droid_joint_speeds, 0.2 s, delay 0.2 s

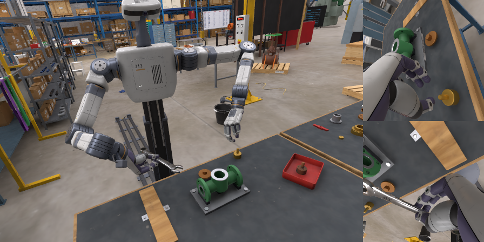R joints 41 25 -35 86 85 -99 107, 501 -51 1028, -40 90 -18, 6 -17 -98, 0, tips 15 39 124, 24 53 125, 6 54 124, -10 43 56, -22 42 51. L joints 71 93 -102 127 73 -25 -30, 396 337 972, 26 15 -96, -50 87 0, 26, tips 15 -26 124, 24 -67 125, 6 -67 125, -10 -40 66, -22 -39 59. Torso joints 808. Base. Camera 1121 -59 1492, -87 17 -45, 24 97 -9

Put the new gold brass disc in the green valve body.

[0.01, -0.01, -0.01, -0.02, 0.00, 0.00, -0.01, 1.00, 0.000, 0.000, 0.000, 0.000, 0.000, 0.000, 0.000, 0.000, 0.000, 0.000, 0.000, 0.000, 0.000, 0.000, 0.000, -0.13, -0.13, -0.09, -0.20, -0.07, 0.21, -0.03, 0.78, -0.001, -0.017, -0.003, 0.002, 0.017, -0.002, 0.000, 0.012, -0.002, 0.000, 0.000, 0.000, 0.000, 0.000, 0.000, 0.000, 0.000, 0.000, 0.00]
